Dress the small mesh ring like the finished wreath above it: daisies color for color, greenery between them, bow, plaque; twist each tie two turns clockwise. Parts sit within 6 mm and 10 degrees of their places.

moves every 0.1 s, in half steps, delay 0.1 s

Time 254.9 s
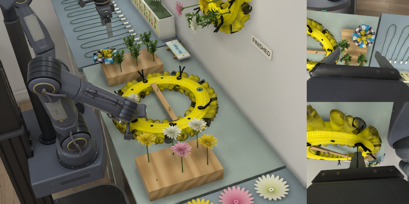C538 R454766577502568573400499504002e403670510 L426730680500600500469500595110e351670659

hold
R500498500
hold
R500498500500500500524
hold
R497500499
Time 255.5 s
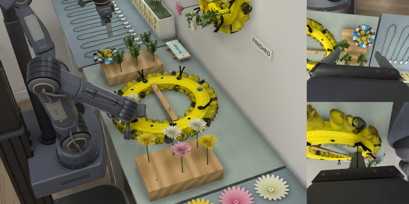C538 R454765577502568573400499504002e403670510 L426730680500600500469500595110e351670659

hold
hold
hold
R501496497
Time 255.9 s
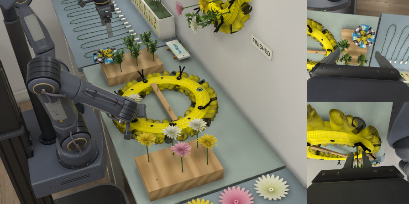C538 R454766577502568573400499504026e403670510 L426730680500600500469500595110e351670659

R499484484
R497472468
R495460450
R490456436
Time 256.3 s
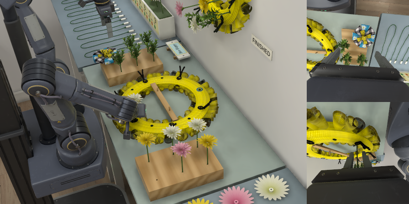C538 R454762574502568573400499504026e398671508 L426730680500600500469500595110e351670659

R484458421
R479466410
R479470403500506500500
R480474404498512501500
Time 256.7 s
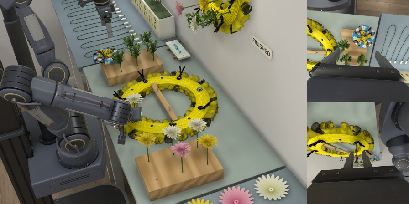C538 R451754557503568574400499505026e382674507 L426730680500600500469500595110e351670659

R485476401497516499500e454506522
R491480399497520499500e470502523
R498482399497522499500e484500519
R504484400496524501500e499496513
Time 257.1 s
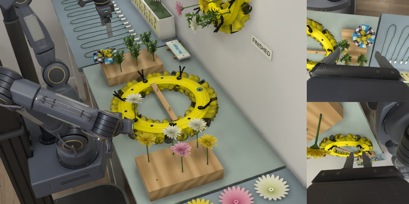C538 R448748535512569572401499517026e372676511 L426730680500600500469500595110e351670659

R514486398496524501500e519490506
R523490399498522501500
R535494410498518501500
R541496425497516499500
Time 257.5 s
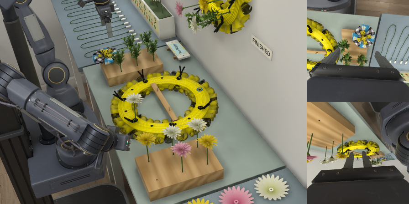C538 R450745514524570567406499534026e375674512 L426730680500600500469500595110e351670659

R539500454497510499500
R532504476
R518504490500502500500
hold
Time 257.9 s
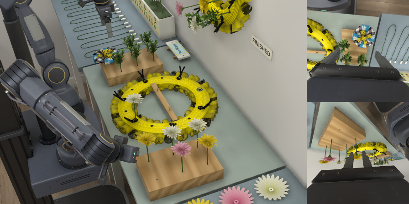C538 R458745502529571565409500541026e387672510 L426730680500600500469500595110e351670659

hold
hold
hold
R507516517
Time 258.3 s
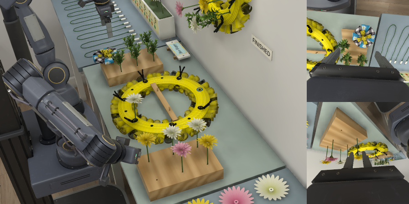C538 R459745502529571565409500541026e388671510 L426730680500600500469500595110e351670659

R516534533
R522548546
R525558553
R523558554
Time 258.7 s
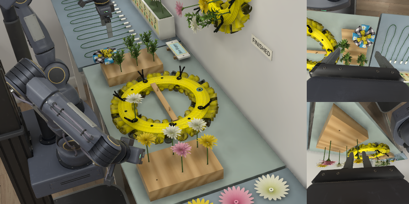C538 R462752508529571565409500541026e390671510 L426730680500600500469500595110e351670659

R520552550
R515538536
R512526524
R505516514
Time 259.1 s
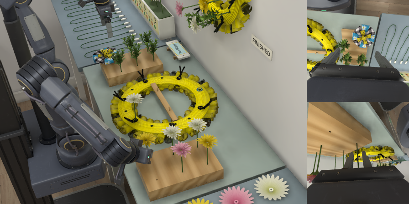C538 R466763518529571565409500541026e399670510 L426730680500600500469500595110e351670659

R501508509
hold
hold
R499498498499500498474
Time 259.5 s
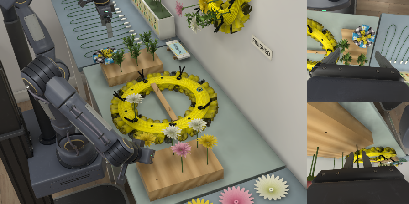C538 R467766520529571565409500541026e401670511 L426730680500600500469500595110e351670659

hold
hold
R500500500
hold
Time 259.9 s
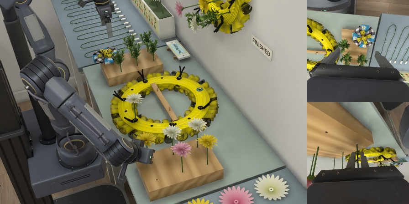C538 R467766520529571564409500541007e401670510 L426730680500600500469500595110e351670659

hold
hold
hold
R498476501
R498452501
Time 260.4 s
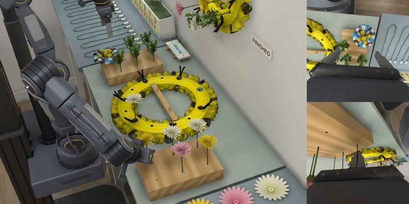C538 R467765520529571564409500541002e401670511 L426730680500600500469500595110e351670659

R497444499
R498450501
R503464515
R506478533
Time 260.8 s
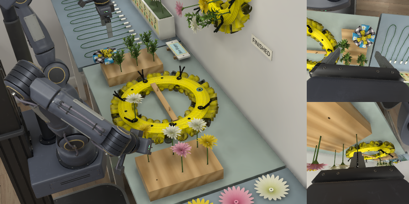C538 R467754521530571564409501542002e389672509 L426730680500600500469500595110e351670659

R512484560
R519482587
R522482602503498501500
R522484606503496501500
